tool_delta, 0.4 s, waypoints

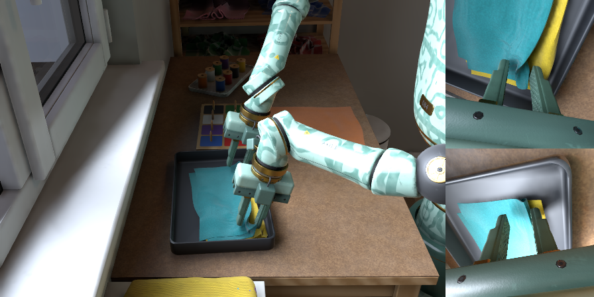R 18 681 988, -28 96 -1, 96 28 5, 28. L 37 681 778, -27 96 -2, 96 27 5, 28. Base. Camera 715, -1 54 84, 100 3 0

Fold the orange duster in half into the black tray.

R500498492498500500500 L500498492498499500500 B500500500
